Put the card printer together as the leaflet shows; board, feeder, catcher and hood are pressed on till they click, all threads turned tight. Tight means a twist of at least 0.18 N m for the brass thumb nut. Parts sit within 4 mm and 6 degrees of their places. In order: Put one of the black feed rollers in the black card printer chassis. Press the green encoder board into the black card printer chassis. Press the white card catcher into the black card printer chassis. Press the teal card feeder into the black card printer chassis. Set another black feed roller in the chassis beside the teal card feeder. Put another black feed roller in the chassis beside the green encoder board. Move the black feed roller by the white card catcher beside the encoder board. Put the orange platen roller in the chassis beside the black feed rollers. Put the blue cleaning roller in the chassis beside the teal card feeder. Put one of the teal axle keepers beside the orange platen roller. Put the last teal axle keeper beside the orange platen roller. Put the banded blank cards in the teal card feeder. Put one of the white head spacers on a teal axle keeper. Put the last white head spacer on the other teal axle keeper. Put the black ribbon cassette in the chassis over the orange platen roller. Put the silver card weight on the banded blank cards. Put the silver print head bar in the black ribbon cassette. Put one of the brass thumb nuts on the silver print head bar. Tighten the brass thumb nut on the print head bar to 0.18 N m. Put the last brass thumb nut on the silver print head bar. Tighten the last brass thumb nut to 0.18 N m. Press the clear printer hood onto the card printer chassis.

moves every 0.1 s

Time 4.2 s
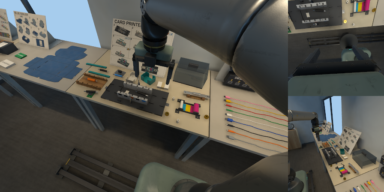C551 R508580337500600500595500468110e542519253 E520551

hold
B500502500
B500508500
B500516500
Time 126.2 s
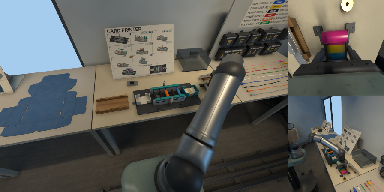C551 R627667408500600500524500403073e579576339 E489550

R500498500500500500490
R500491500500500500490
R498481500
R492468498
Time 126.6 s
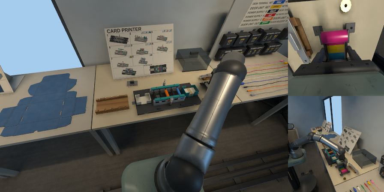C551 R626661408500600500524500403073e578573338 E489550

R482460496
R465466491
R449477487500501500500e472456482
R440485485
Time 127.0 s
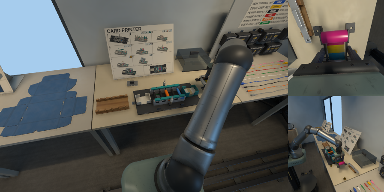C551 R609648404501600501523500403073e569556332 E489550

R437490484
R436493484
R437493483
R437492484499501501500
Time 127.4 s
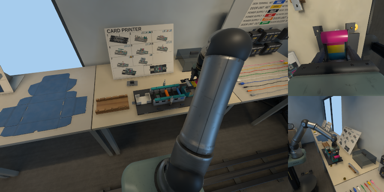C551 R580645396501600500523500403073e554542324 E489550

R437492484
R437493484
R437493484500500500500
R440494485
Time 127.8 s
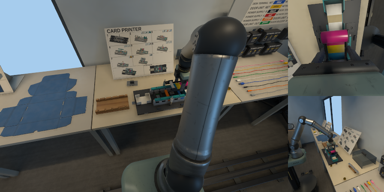C551 R552642388500600500522500402073e541533315 E489550

R446496486500501500500
R464504491
R483510496
R494508499
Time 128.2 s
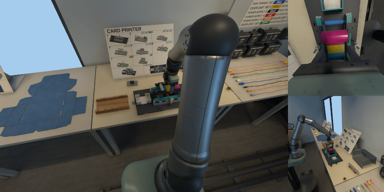C551 R539644385501600500521500402073e534531312 E489550

hold
R500500500
hold
R501501500
R501503500
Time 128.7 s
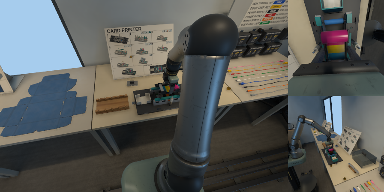C551 R539645385500600500521500402073e534531312 E489550

R500506500500499500500
R500507500
R500507500
R500506500
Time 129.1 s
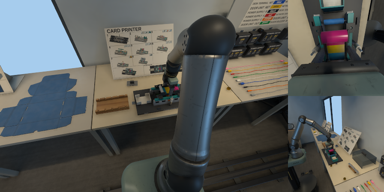C551 R539648385500600500522500402073e534532314 E489550

R500506500
R500506500
R500505500
R500503500
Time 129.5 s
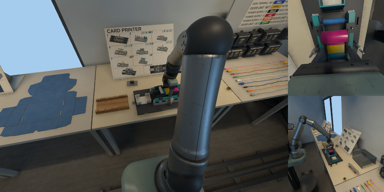C551 R539650385500600500522500402073e534533315 E489550

hold
hold
R500501500500500500510
R500501500500500500509
hold
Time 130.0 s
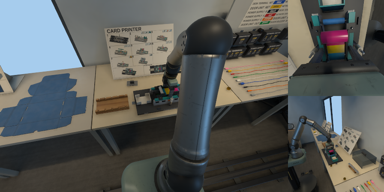C551 R539650385500600500522500402082e534533316 E489550

hold
R500495500
R500488500e504495493
R497479502
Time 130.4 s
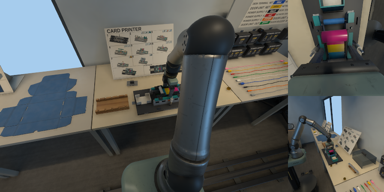C551 R539648385500600500522500402082e535532314 E489550

R492472505
R484475509500501500460
R479487512500502500460
R476496513500502500460
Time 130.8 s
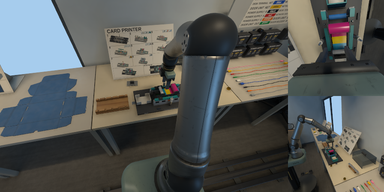C551 R532639388500600500520500402042e533531312 E489550

R475501514500502500486
R476503514
R476504514500502500500
R475504514
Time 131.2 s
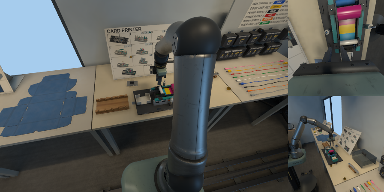C551 R521639394501600500517500402028e528534317 E489550

R475504514500502500500
R476504514
R476503514501501501500
R476503514501502501500
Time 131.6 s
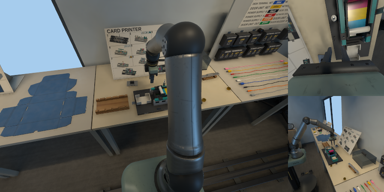C551 R512641400501600500515500401028e524538322 E489550

R475504514500502500500
R475504514500502500500
R476504514500502500500
R476503514500502500500
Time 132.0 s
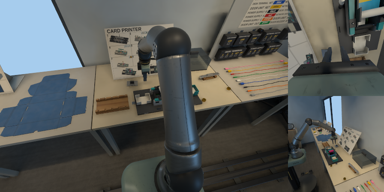C551 R499643407500600500512500401028e518544328 E489550

R475504514
R475503514500501500500
R476504514500502500500
R476505514501502500500
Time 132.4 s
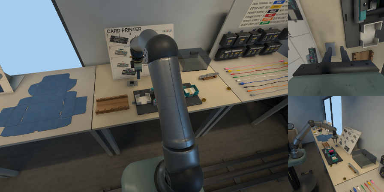C551 R488644413501600499509499400028e512550333 E489550

R476506514501502501500
R477511513500502501500
R481519512
R486522508500501500500
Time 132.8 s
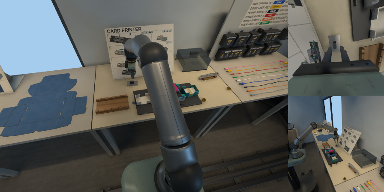C551 R479648418500600500507500400028e506559338 E489550

R493521504
R498514502501500500500
R500506500
R500501500
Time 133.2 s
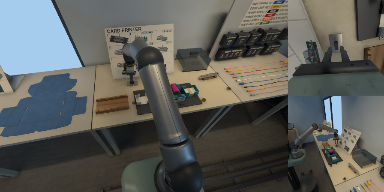C551 R476656419500600500506500400028e505563340 E489550

hold
hold
R500505499
R501510499
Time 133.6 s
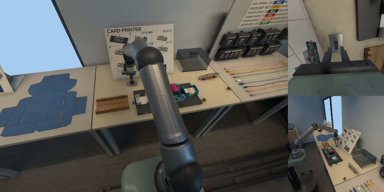C551 R476657419500600500506500400028e505563341 E489550

R501516500
R501518500
R500517500
R500512499
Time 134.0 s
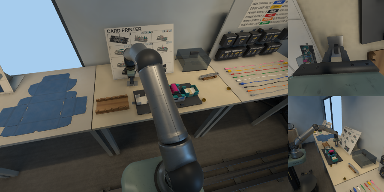C551 R477663419500600500506500400028e504566342 E489550

R500506500
R500502500500500500472
hold
hold
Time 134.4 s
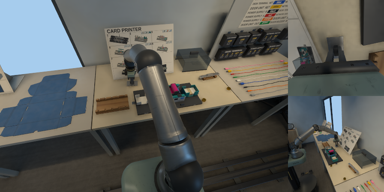C551 R477666419500600500506500400014e504567343 E489550

hold
R500499500
R500492500
R500481500
R500467500e506487494
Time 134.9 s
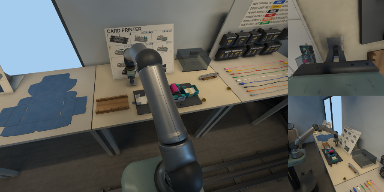C551 R477662419500600500506500400014e504565342 E489550

R501457500
R506453499
R512454496
R527462493500499500500
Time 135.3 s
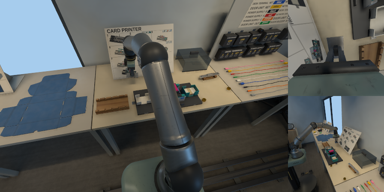C551 R479642418500600500506500400014e508556337 E489550

R542472489500498500500
R554485486499497500500
R559495484499497500500
R561499484500498500500
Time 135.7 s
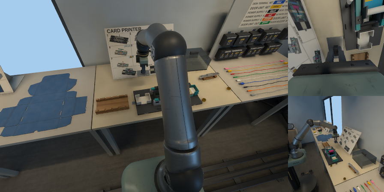C551 R498635414500600500510500400014e519545330 E489550

R562499483500498500500
R561500484499497500500
R561500484499497500500
R561500484500498499500
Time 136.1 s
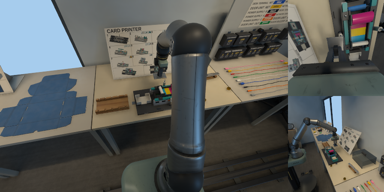C551 R529635406500600499514500401014e531539323 E489550

R561500484500498499500e526492489
R561500484500497500500
R561500483500497500500
R560501483500498500500
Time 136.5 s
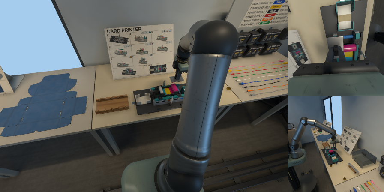C551 R557635399500600500518500402014e542536319 E489550

R558504485500498500500
R547515488500498500500
R533525491
R517526496
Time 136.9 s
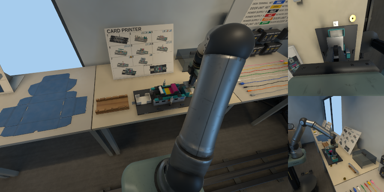C551 R577642394500600500521500402014e551538320 E489550

R506519498
R500510500
hold
hold
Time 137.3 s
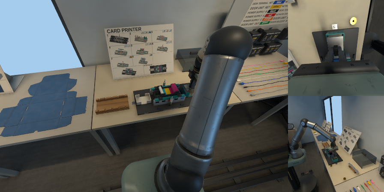C551 R579647393500600500521500402014e552540322 E489550

hold
R500503499
R500506499
R500507500
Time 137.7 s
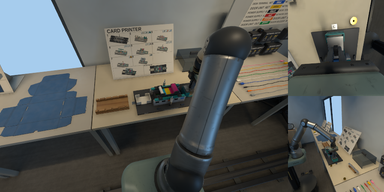C551 R579649393500600500521500402014e552540322 E489550

R500507500
R500507500
R500507500
R500508500
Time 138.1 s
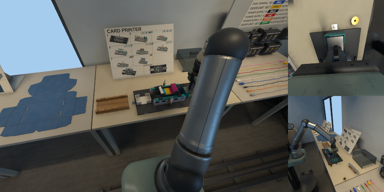C551 R579653393500600500521500402014e552542324 E489550

R500508500
R500507500
R500506500
R500503500
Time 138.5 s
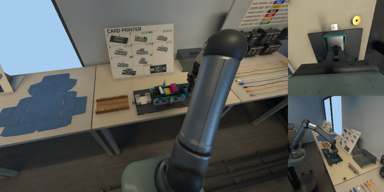C551 R579656393500600500521500402014e553543325 E489550

hold
hold
R500500500500500500510
R500500500500500500509
hold
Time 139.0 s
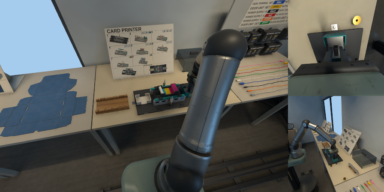C551 R579656393500600500521500402023e553543326 E489550

hold
R500496500
R500489500
R500477500
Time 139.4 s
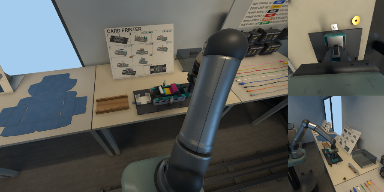C551 R579655393500600500521500402023e553542325 E489550

R499464500
R499463499
R500472499
R500484500
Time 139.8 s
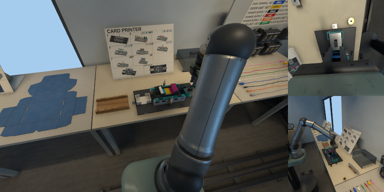C551 R579639393500600500521500402023e550537319 E489550

hold
hold
hold
B500498500
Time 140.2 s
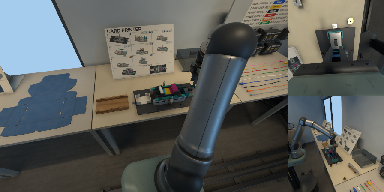C551 R579638393500600500521500402023e550537318 E489550

B500490500
R501500500 B500479500
B500468500
B500459500
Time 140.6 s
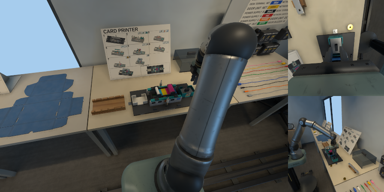C551 R579638393500600500521500402023e552537319 E489550

B500451500
B500445500
B500440501
B500436501
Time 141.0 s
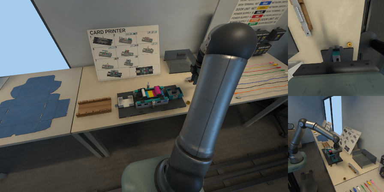C551 R579638393500600500521500402023e550537318 E489550

B500435500
B500435500
B499437500
B499442500
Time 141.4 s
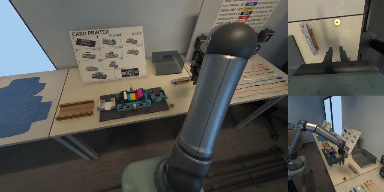C551 R579638393500600500521500402023e553537319 E489550

B501447500
R499500501 B500455501
B499463501
B500473500
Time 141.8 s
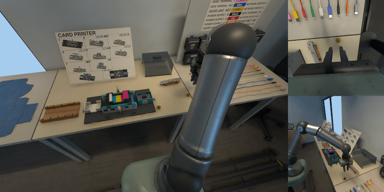C551 R579638393500600500521500402023e550537319 E489550

B500483500
hold
hold
hold
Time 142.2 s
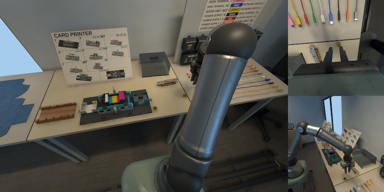C551 R579638393500600500521500402023e550537318 E489550

hold
hold
hold
R494503505500500500506
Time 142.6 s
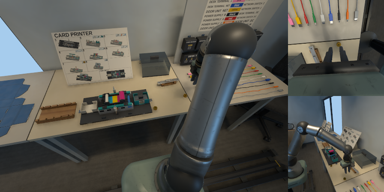C551 R579638393500600500521500402025e550537319 E489550

R487506511500499500500
R476511521500498500500
R466516529500498500500
R459519535500498500500
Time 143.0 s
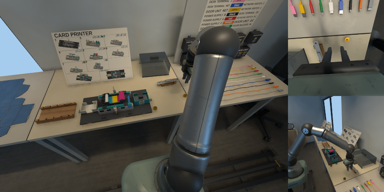C551 R566644404500600500523500403029e547541325 E489550

R457520537500498500500
R459519536500498500500
R462517532501498500500
R472512523501498500500
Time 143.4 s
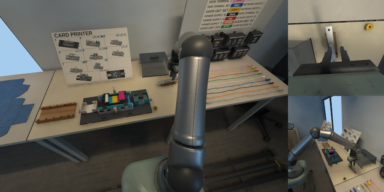C551 R548652418500600500526500404029e540552337 E489550

R483507514
R493504507
hold
hold
hold
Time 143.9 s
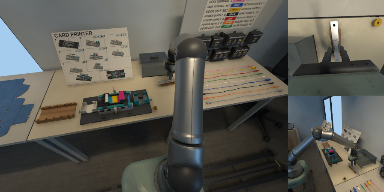C551 R546653421500600500527500404029e538555340 E489550

R500503500
R500507500
R500513499
R500516499
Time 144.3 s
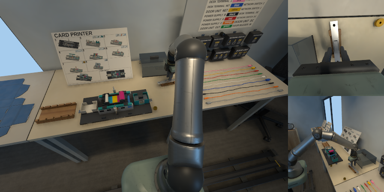C551 R546656421500600500527500404029e538556341 E489550

R500513500
R500509500
hold
R500501500500500500472
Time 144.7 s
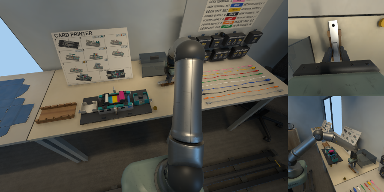C551 R546661421500600500527500404029e538558342 E489550

hold
hold
hold
R500499500
R500491500
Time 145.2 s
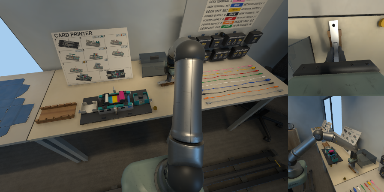C551 R546660421500600500527500404014e538558342 E489550

R499481499500499500500
R490471494500495500500
R477467488500489500500
R461473478500482499500
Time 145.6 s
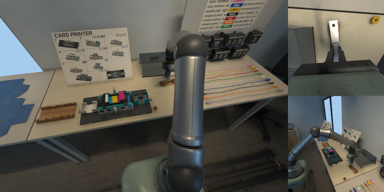C551 R539648417500600501538501408014e536551336 E489550

R449483471500476499500
R444488468499474500500e487477476
R445488468499474500500
R445488468499474500500
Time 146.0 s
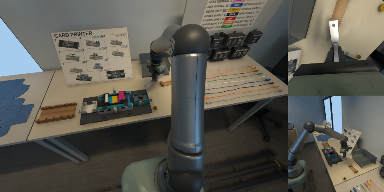C551 R514642402501600500571500430014e529540325 E489550

R444489467500474500500
R445489468500474500500
R445488468499474500500
R444488468499474500500
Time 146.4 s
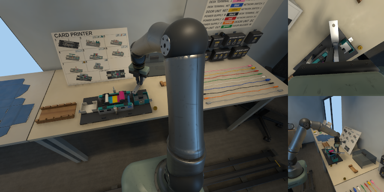C551 R490637387501600500593499464014e523534316 E489550

R444489468499474501500
R445489468500474501500
R446489469500475500500
R448491470500475500500
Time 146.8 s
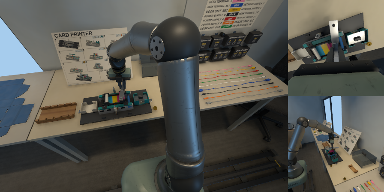C551 R465632373500600500600500503014e516532311 E489550

R453497473500477500500
R470506483499486500500
R488514493499495500500
R498511499
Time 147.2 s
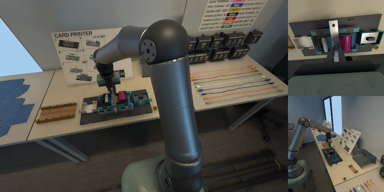C551 R455636366501600500598499521014e511533311 E489550

hold
hold
hold
R500503500
R500506500
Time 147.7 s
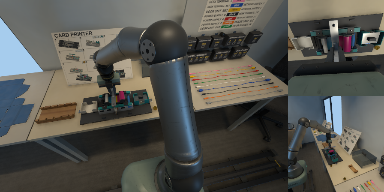C551 R455637366500600500598500521014e511534312 E489550

R500507500
R500507500e502503506
R500507500e502503506
R501507501e500503504
